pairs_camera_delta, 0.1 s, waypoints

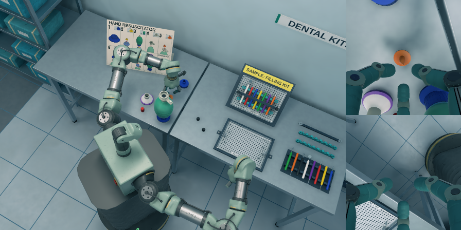R 301 328 1539, -3 46 89, -96 -27 10, 35, tips 0 -26 146, 22 13 146, -22 13 147. L -11 -148 1875, -4 46 89, 91 38 -16, 28, tips 0 22 146, 19 -11 146, -19 -11 147. Base. Camera 1673, 4 -46 -89

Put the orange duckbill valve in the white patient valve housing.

R: position x=+0 y=+0 z=+0 rotation rx=-0.2 ry=+0.0 rz=-0.4 grip=+1 thumb thumb_x=+0 thumb_y=+0 thumb_z=+0 index index_x=+0 index_y=+0 index_z=+0 middle middle_x=+0 middle_y=+0 middle_z=+0 | L: position x=-4 y=+10 z=+20 grip=+1 thumb thumb_x=+0 thumb_y=+0 thumb_z=-1 index index_x=+0 index_y=+0 index_z=+0 middle middle_x=+0 middle_y=+0 middle_z=+0 | base forward=+0 left=+0 turn_left=-0.1
